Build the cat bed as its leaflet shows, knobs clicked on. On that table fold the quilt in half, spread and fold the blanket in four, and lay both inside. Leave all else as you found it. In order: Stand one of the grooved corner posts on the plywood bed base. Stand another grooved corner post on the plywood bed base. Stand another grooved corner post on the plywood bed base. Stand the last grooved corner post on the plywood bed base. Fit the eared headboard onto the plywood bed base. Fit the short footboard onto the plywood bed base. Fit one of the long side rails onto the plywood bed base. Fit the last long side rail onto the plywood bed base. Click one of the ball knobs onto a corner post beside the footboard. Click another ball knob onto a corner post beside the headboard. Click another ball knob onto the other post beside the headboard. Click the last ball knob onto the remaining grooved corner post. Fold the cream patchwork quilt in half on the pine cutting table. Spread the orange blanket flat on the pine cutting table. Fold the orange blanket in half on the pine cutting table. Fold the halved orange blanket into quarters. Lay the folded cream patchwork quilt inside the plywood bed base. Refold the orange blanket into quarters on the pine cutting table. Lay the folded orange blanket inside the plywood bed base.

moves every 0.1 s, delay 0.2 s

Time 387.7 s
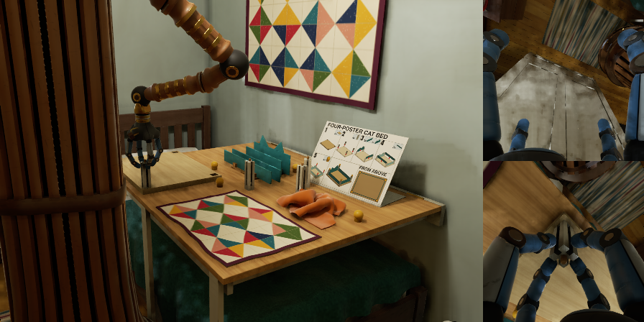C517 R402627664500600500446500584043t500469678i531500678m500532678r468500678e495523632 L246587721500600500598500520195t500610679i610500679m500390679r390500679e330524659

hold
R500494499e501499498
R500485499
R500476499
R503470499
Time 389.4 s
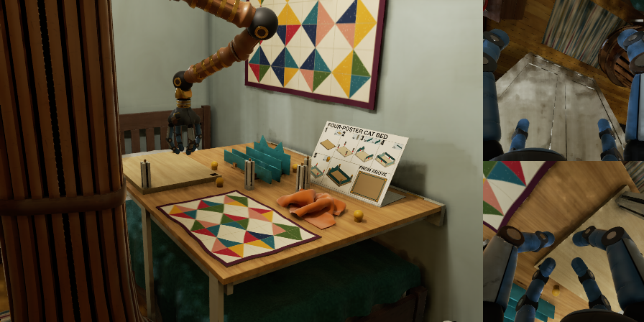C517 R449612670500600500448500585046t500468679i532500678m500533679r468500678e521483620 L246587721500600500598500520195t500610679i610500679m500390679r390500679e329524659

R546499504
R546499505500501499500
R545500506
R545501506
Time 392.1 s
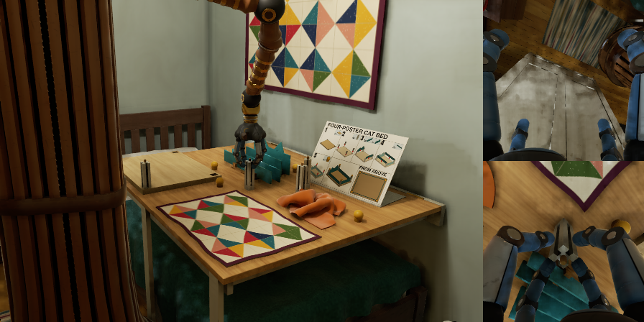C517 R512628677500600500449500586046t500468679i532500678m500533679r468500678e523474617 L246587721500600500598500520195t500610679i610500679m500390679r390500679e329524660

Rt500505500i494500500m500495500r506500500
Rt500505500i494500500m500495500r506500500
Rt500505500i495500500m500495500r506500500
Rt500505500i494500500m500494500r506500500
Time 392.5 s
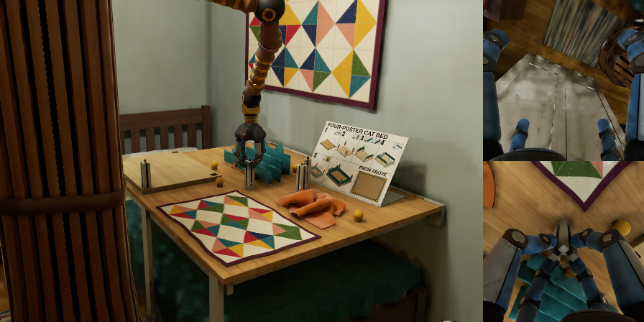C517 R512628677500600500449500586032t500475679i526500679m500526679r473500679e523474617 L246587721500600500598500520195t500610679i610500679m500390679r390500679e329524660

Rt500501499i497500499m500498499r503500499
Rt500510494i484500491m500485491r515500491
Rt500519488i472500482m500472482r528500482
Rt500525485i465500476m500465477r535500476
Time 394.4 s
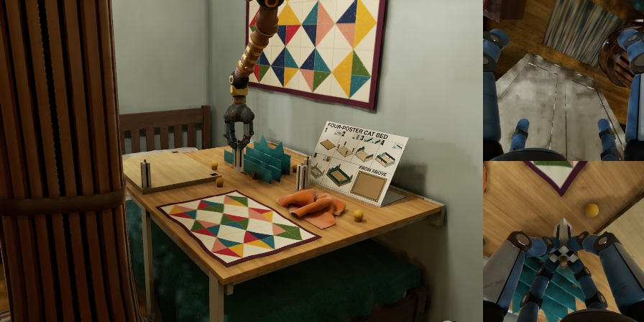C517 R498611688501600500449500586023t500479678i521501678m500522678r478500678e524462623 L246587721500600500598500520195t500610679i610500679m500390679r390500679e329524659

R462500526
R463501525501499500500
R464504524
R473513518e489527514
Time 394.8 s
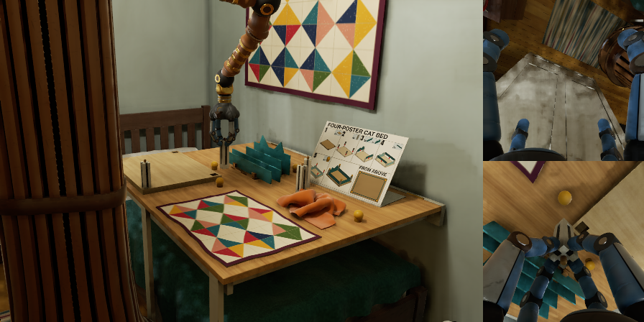C517 R480611702500600500447500585023t500479678i521501678m500522678r478500678e520469639 L246587721500600500598500520195t500610679i610500679m500390679r390500679e329524659

R483521511e490533504
R493522503e492524503
R498517500i467499478e495514502
R500509498
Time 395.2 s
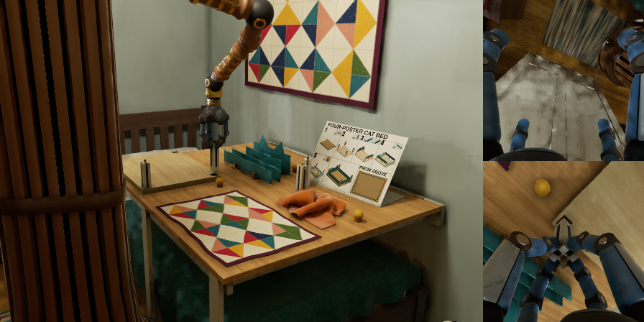C517 R472618709500600500447500585023t500479678i521501678m500522678r478500678e516478643 L246587722500600500598500520195t500610679i610500679m500390679r390500679e329524659

hold
R499499499
hold
R499500499
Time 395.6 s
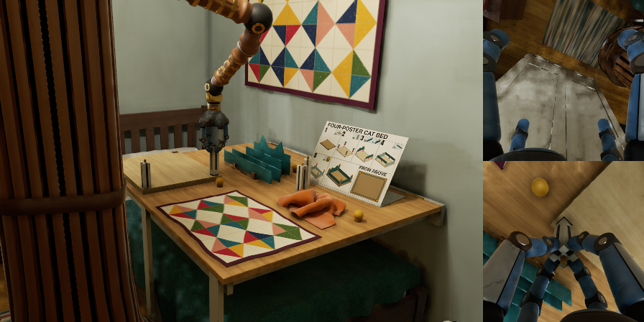C517 R472621709500600500447500585023t500479678i521500678m500522678r478500678e515483643 L246587721500600500598500520195t500610679i610500679m500390679r390500679e329524659

R499501499
R499502499
R499502498500499500500
R499503498
R499503499
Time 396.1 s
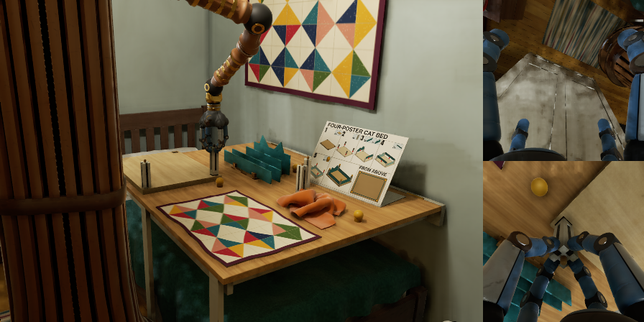C517 R472622709500600500447500585023t500479678i521500678m500522678r478500678e515483643 L246587721500600500598500520195t500610679i610500679m500390679r390500679e329524659

R499503499
R499504499
R499504498
R499504499
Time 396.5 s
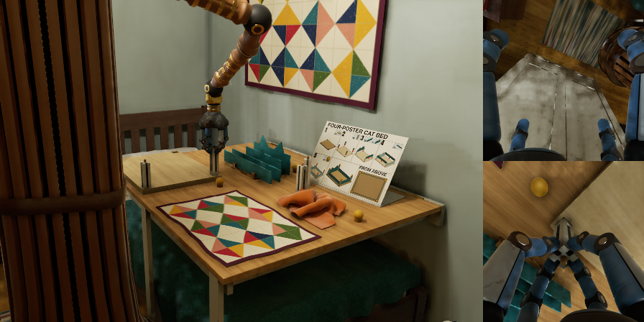C517 R472623709500600500446500584023t500479678i521500678m500522678r479500678e514484643 L246587721500600500598500520195t500610679i610500679m500390679r390500679e329524659

R500502499
hold
hold
hold
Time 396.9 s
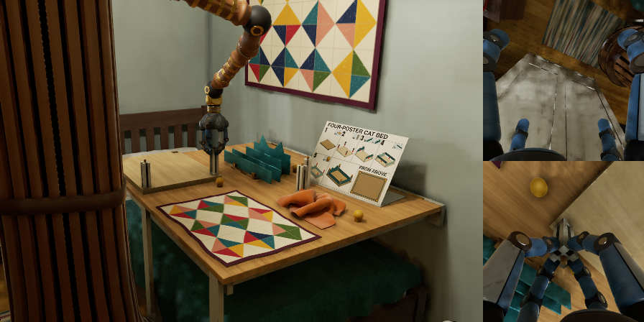C517 R472624709500600500446500584023t500479678i521500678m500522678r478500678e514485643 L246587721500600500598500520195t500610679i610500679m500390679r390500679e329524659

R499502499
R499505499
R499506499
R499505499e498509496
R499504499e499512491
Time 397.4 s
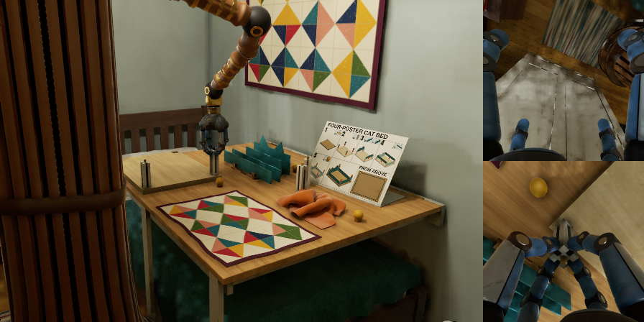C517 R472625709500600500446500584023t500479678i521500678m500522678r478500678e514486643 L246587721500600500598500520195t500610679i610500679m500390679r390500679e329524659

R499505499e499510492
R500505498e498507497
R499506498
R499506499
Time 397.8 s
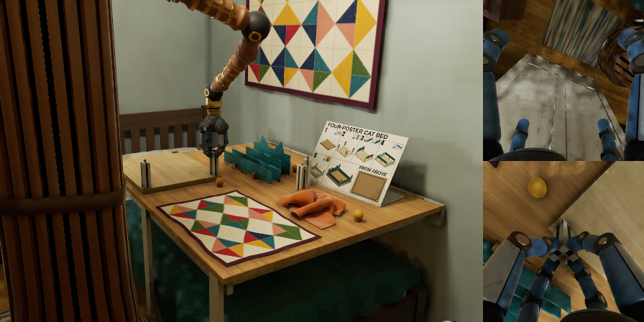C517 R472627709500600500446500584023t500479678i521500678m500522678r479500678e513491640 L246586721500600500598500520195t500610679i610500679m500390679r390500679e329524659

hold
hold
Ri467498478m501468479r533499478
Rt500517490i475498485m500475485r526499485
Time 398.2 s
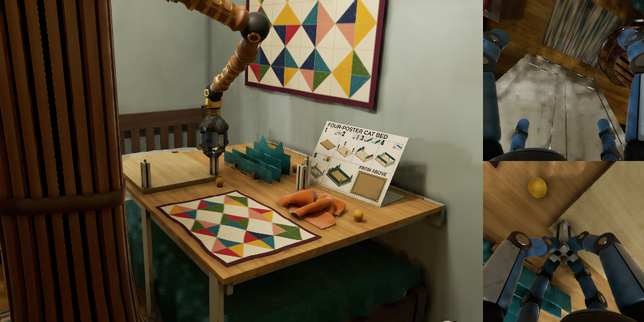C517 R472627709500600500446500584023t500479678i521500678m500522678r479500678e513491640 L246587721500600500598500520195t500610679i610500679m500390679r390500679e329524659

R499504499t500506497i491499496m500491496r509500496
R499502499t500499500i500501500m500501500r499500500
R499502498t500499500i501500500m500501500
R499502498t500499500i501500500m500502500r499500500
Rt500498499i501500499m500502499r499500499
Rt500495500i505500500m500505500r494500500
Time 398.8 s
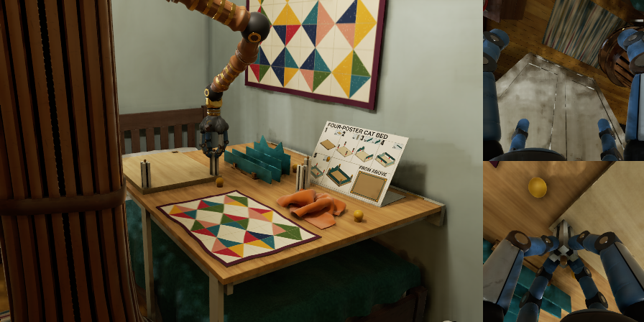C517 R472628709500600500446500584028t500477678i524500679m500524678r476500679e513491640 L246587721500600500598500520195t500610679i610500679m500390679r390500679e329524659

Rt500491500i510500500m500509500r490500500
Rm500507501
Ri505500501r496500501
hold
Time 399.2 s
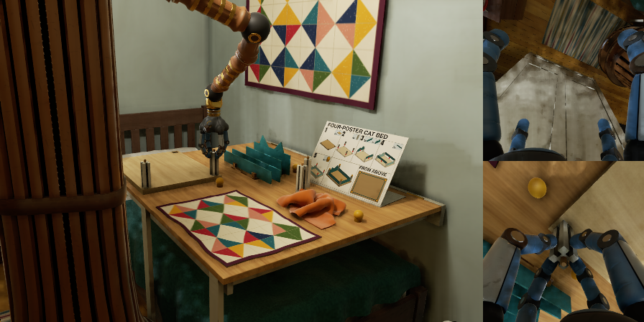C517 R472628708500600500446500584041t500470678i530500678m500530678r469500678e513491640 L246587721500600500598500520195t500610679i610500679m500390679r390500679e329524659

R499499499
R500493499t500500501
R500485499
R499475499
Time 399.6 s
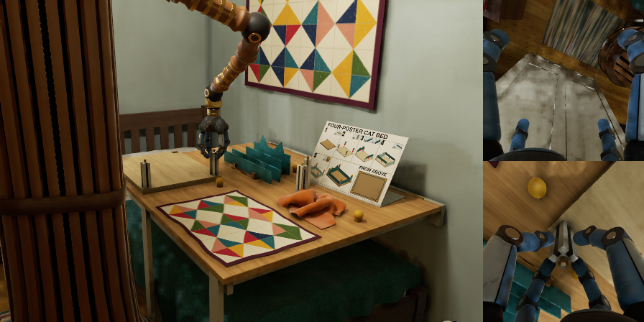C517 R472626709500600500446500584046t500467678i533500679m500533679r467500679e513490639 L246587721500600500598500520195t500610679i610500679m500390679r390500679e329524659

R501468498
R510466493
R520468487e514469486
R531479481e514472478
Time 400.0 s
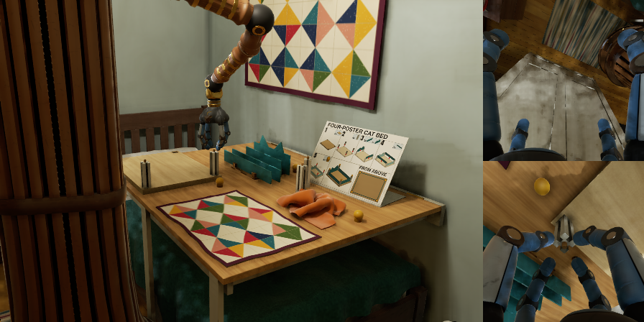C517 R474613708500600501446500584046t500467679i533500679m500533679r467500679e518481636 L246587721500600500598500520195t500610679i610500679m500390679r390500679e329524659

R537490477e511480475
R541494476e510481473
R541494476 L499501499
R540494476
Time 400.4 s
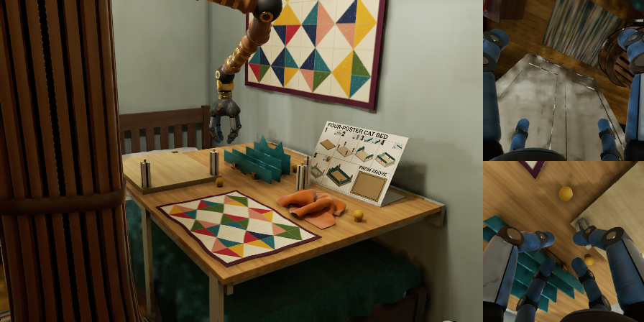C517 R489607698500600500446500584046t500467679i533500679m500533679r467500679e523471624 L246586721500600500598500520195t500610679i610500679m500390679r390500679e329524659

R540495476
R541494477
R539494477
R536495478e503485483
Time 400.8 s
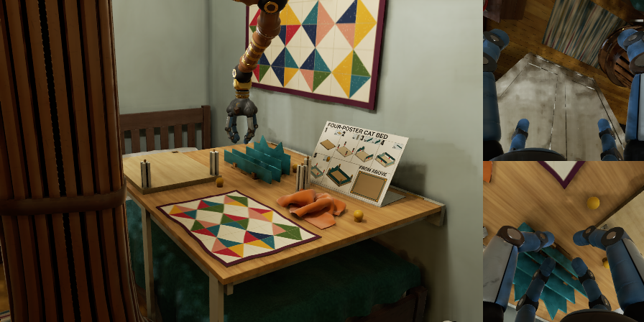C517 R505604689500600500446500584046t500467679i533500679m500533679r467500679e525466614 L246587721500600500598500520195t500610679i610500679m500390679r390500679e329524660

R531496481
R523497486
R516497490e501490497
R507499495e500494502
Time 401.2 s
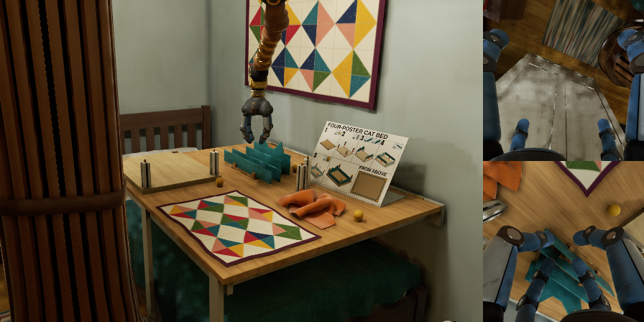C517 R522602680500600500446500584046t500467679i533500679m500533679r467500679e526461603 L246586721500600500598500520195t500610679i610500679m500390679r390500679e329524660

Re500497502
R499500498
hold
hold
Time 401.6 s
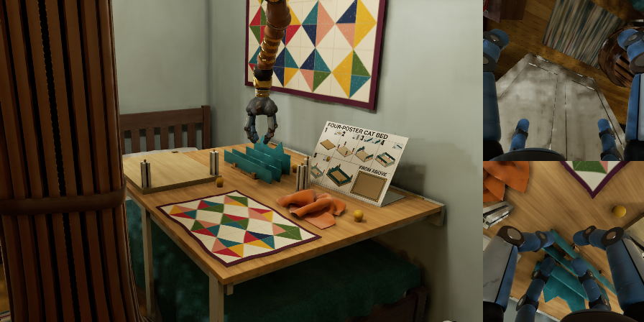C517 R523602678500600500446500584046t500467679i533500679m500533679r467500679e526459603 L246587721500600500598500520195t500610679i610500679m500390679r390500679e329524660

hold
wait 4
L499502499
L499504499
Re501498502 L499506498e501504501
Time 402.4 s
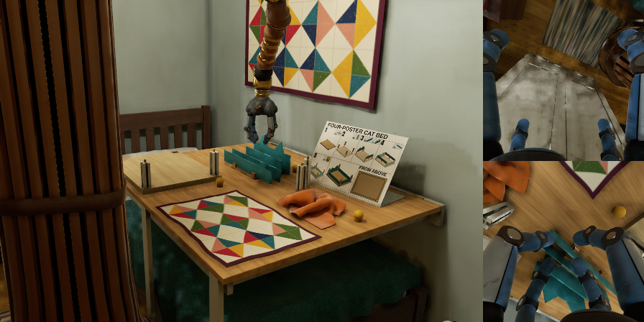C517 R523602678500600500446500584046t500467679i533500679m500533679r467500679e526459603 L246587721500600500598500520195t500610679i610500679m500390679r390500679e329524660

Re501498502 L499508498e501507502
Re501498501 L499510499e501508502
R499499499e501498501 L499511499e501508501
Re501499502 L500512498e501510501
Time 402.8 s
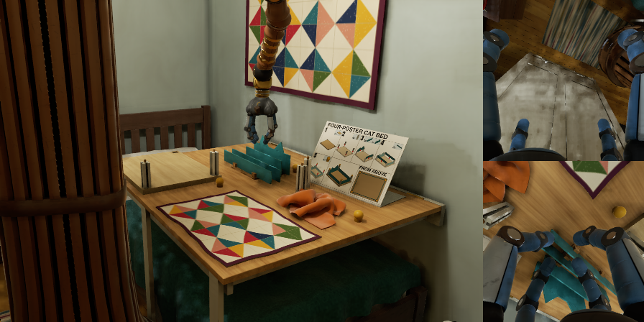C517 R524602678500600500446500584046t500467679i533500679m500533679r467500679e526459603 L246589721500600500598500520195t500610679i610500679m500390679r390500679e329527660

Re500498502 L500514498e501512501
Re500499502 L499515499e500514502
Re500499501 L499516499e500515502
Re500499501 L499518499e501515502
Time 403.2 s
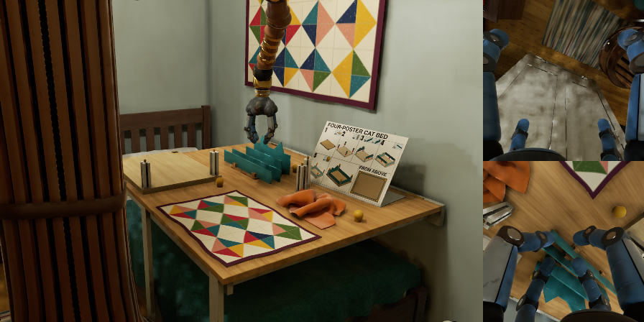C517 R524602678500600500446500584046t500467679i533500679m500533679r467500679e526458604 L246595721500600500598500520195t500610679i610500679m500390679r390500679e329533660

Re499498502 L499519499e501516501
Re499498502 L499520499e500518501
Re498498502 L499521498e501519501
Re498499502 L499522498e501519501
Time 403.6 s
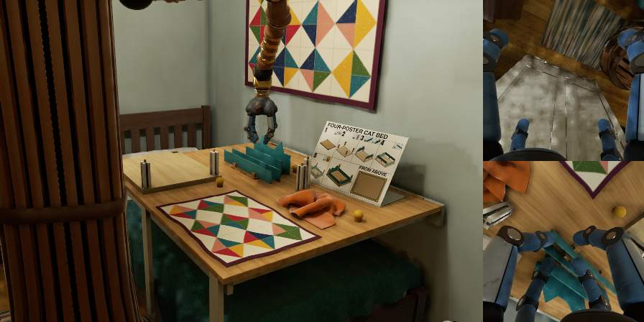C517 R524601678500600500446500584046t500467679i533500679m500533679r467500679e526458604 L246603721500600500598500520195t500610679i610500679m500390679r390500679e329541660

Re497499502 L499522499e501518501
Re497498502 L500522499e500519501
R499500498e496498502 L500523499e500519501
Re496498502 L499523499e500519501
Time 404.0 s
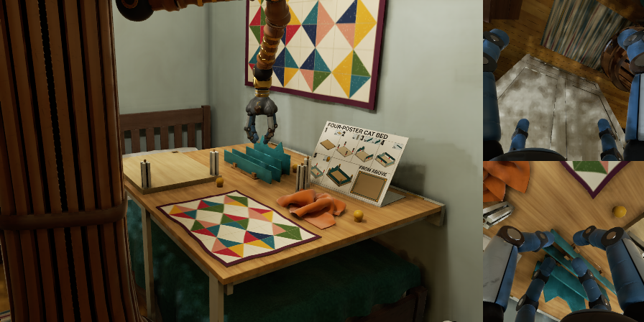C517 R523601678500600500446500584046t500467679i533500679m500533679r467500679e525458604 L246613721500600500598500520195t500610679i610500679m500390679r390500679e329551659

Re496499502 L499523499e500519501
Re495499502 L499522498e501519501
Re495499502 L499521498e501519501
Re494499502 L500520499e501518501
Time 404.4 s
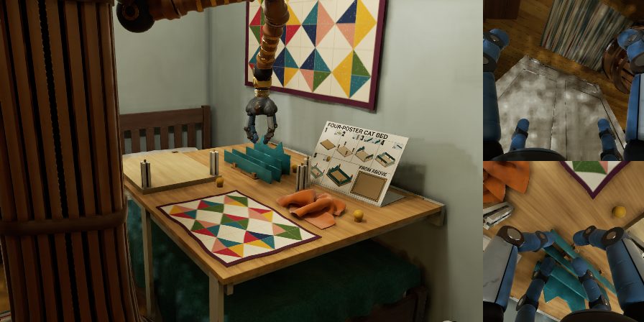C517 R524601678500600500446500584046t500467679i533500679m500533679r467500679e523457604 L246623721500600500598500520195t500610679i610500679m500390679r390500679e329560659

Re494500502 L500520499e501518501
Re494500502 L499520499e500518502
Re493500502 L499520499e500518502
Re493500501 L499520499e501518502
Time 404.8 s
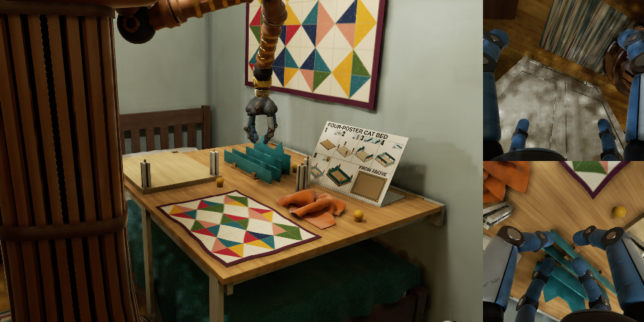C517 R524601678500600500446500584046t500467679i533500679m500533679r467500679e520457605 L246631721500600500598500520195t500610679i610500679m500390679r390500679e329569659

Re492501501 L499519499e501518502
Re492501501 L500517499e501518502
Re492502501 L500515499e501517502
R499501499e493502501 L499514499e501514502
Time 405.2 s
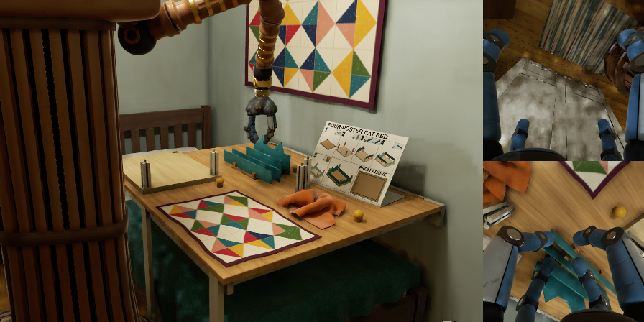C517 R524601678500600500446500584046t500467679i533500679m500533679r467500679e517457605 L246640721500600500598500520195t500610679i610500679m500390679r390500679e329577659

Re494501501 L499513499e500511502
Re495501501 L499512499e500509501
Re496501501 L499511499e500507501
Re497501501 L499509498e501506501
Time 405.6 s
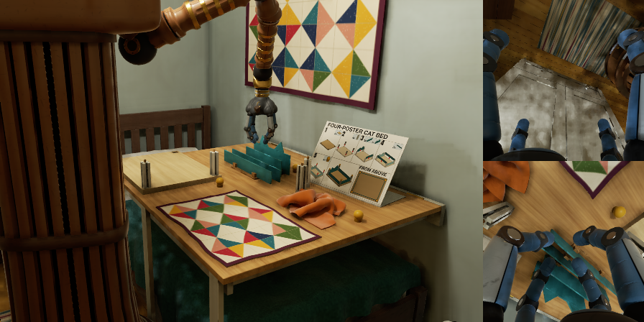C517 R523601678500600500446500584046t500467679i533500679m500533679r467500679e514457605 L246645721500600500598500520195t500610679i610500679m500390679r390500679e329584660

L500506499e501504501
L500505499e501503501
hold
hold
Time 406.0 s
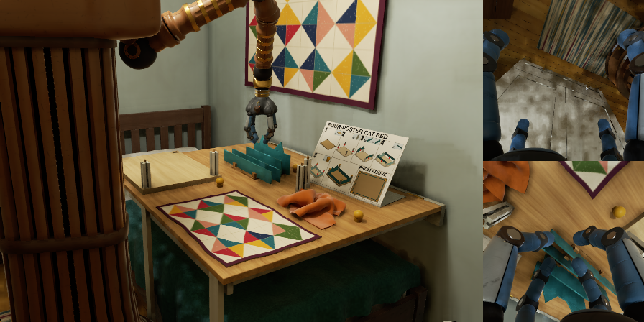C517 R524601678500600500446500584046t500467679i533500679m500533679r467500679e513458605 L246649721500600500598500520195t500610679i610500679m500390679r390500679e329586660

hold
hold
R505503497e500500503
R512505494e500501502
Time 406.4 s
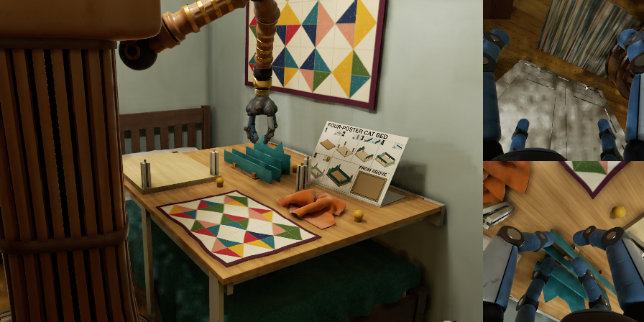C517 R524601678500600500446500584046t500467679i533500679m500533679r467500679e513458605 L246649721500600500598500520195t500610679i610500679m500390679r390500679e329586660

R519506492500499500500e501502500
R525508491500498500500e503506500
R532510489500498500500e505509499
R536511487500498499500e505509499
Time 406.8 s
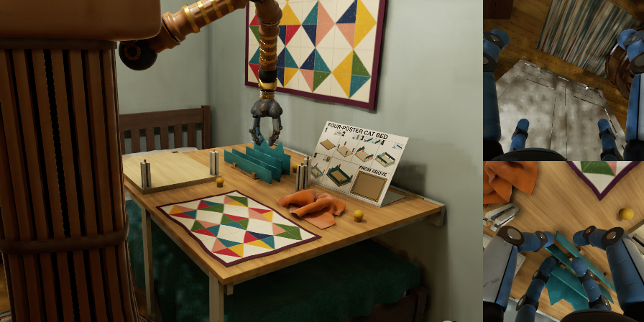C517 R532604675500600500445500584046t500467679i533500679m500533679r467500679e513459605 L246649721500600500598500520195t500610679i610500679m500390679r390500679e329586660

R537511486500498499500e505510500
R536511487500498500500e506513500
R536511487500498499500e506513500
R536511487500498499500e506513501
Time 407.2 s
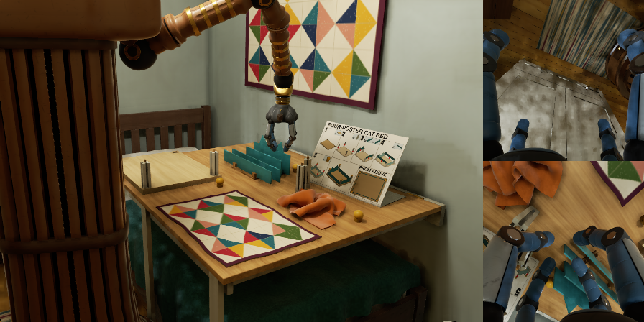C517 R546609670499600500443500582046t500467679i533500679m500533679r467500679e515463604 L246649721500600500598500520195t500610679i610500679m500390679r390500679e329586660

R533510488500498499500e505513501
R528508490500498499500e505513501
R521506491e504510502
R514504494e502506502
